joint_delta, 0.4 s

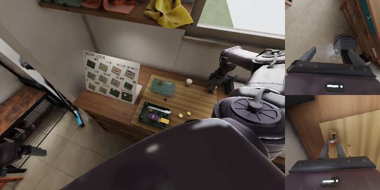R joints 68 81 -104 45 -61 22 26, 296 -730 67, 0 0 -100, -55 83 0, 26. L joints -10 120 10 136 -67 19 146, 333 310 265, 0 0 -100, 0 -100 0, 110. Torso joints 797. Base. Head -30 56. Camera 116 -38 697, 49 -28 -83, -50 -86 0

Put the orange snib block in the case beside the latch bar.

R454471495473543530527500 B500500500 E500500
